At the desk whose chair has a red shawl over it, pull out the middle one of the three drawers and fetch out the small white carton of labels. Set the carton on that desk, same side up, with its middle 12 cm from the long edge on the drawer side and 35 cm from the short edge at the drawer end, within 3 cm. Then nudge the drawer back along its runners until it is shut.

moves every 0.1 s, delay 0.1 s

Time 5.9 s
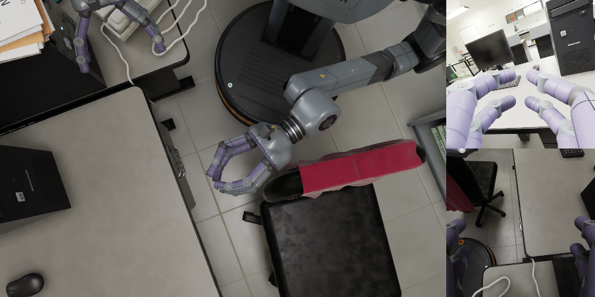C587 R441694317517573434404498472151t522413676i522587676m478587676r478413676e464649460 L496700246419509442448536578014t522516676i522484676m478484676r478516676e634734336

L491523514503499494500
L493525513504500493500e498500505
L497526511504500492500e503499498
L501528509503501490500e507499495
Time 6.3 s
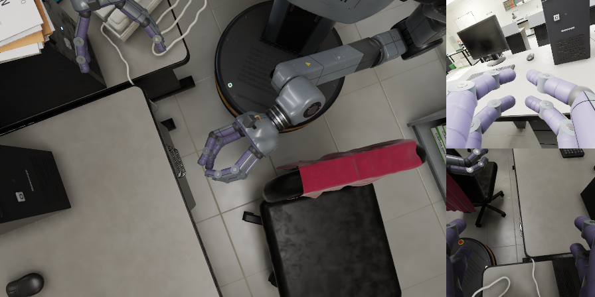C587 R441694317517573434404498472151t522413676i522587676m478587676r478413676e464649460 L491711252421518441450536578014t522516676i522483676m478483676r478517676e629735343

L505528507503502489500e509498492
L508528505503501488500e511498490
L512528503502501488500e512497490
L515528502501501487500e513497492
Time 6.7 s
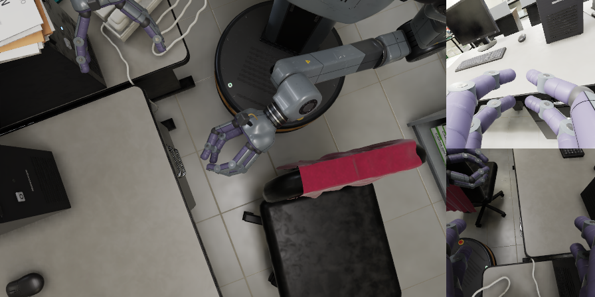C587 R441694317517573434404498472151t522413676i522587676m478587676r478413676e464649461 L494726256425535443458541581014t522516676i522483676m478483676r478517676e635734339

L518527503500500487500e513496495
L520526503500499487500
L522525503500498487500
L524524503499497487500
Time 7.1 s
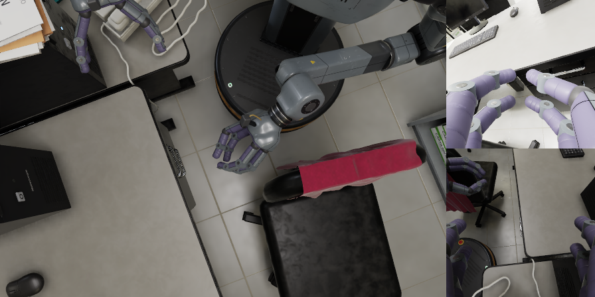C587 R441694317517573434404498472151t522413676i522587676m478587676r478413676e464649460 L501737257433548444466547581014t522516676i522483676m478483676r478517676e639733338

L527524505498497487500
L529523506498496487500
L530522507497495487500
L531521508497495488500e514492511
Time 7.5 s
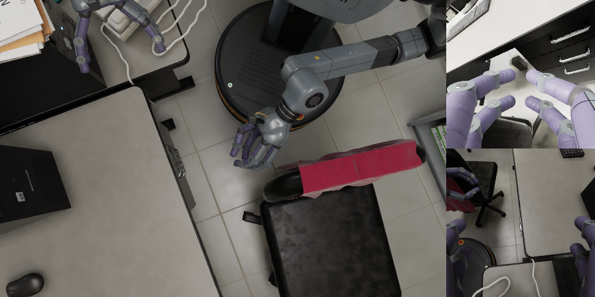C587 R441694317517573434404498472151t522413676i522587676m478587676r478413676e464649460 L515749259448560439473556578014t522516676i522483676m478483676r478517676e646729344

L534520511497495488500e517490511
L536520513496495487500e517488512
L538520516496496486500e520485512
L540519518496497486500e522483511
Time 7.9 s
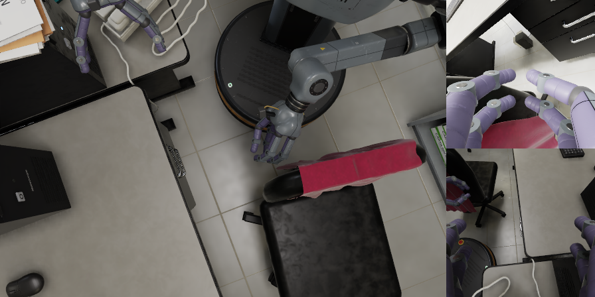C587 R441694317517573434404498472151t522413676i522587676m478587676r478413676e464649460 L531759265465565432479565573014t522516676i522483676m478483676r478517676e655723349

L542519518496499486500e525480508
L541518518496501486500e526478504
L536515515496502487500e524479500
L531513510496502489500
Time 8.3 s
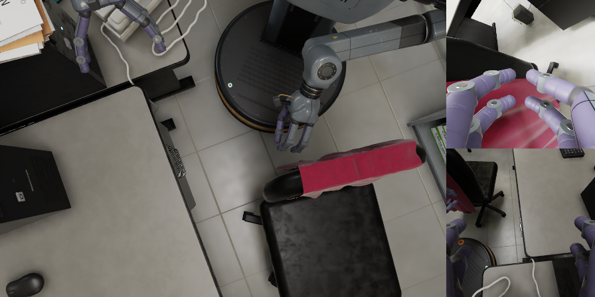C587 R441694317518573434404498472151t522413676i522587676m478587676r478413676e464649460 L548766272477567429492571570014t522516676i522483676m478483676r478517676e664716351

L525510505496502492500
L520508500497502494500
L523507490498502494500
L528507480498502493500
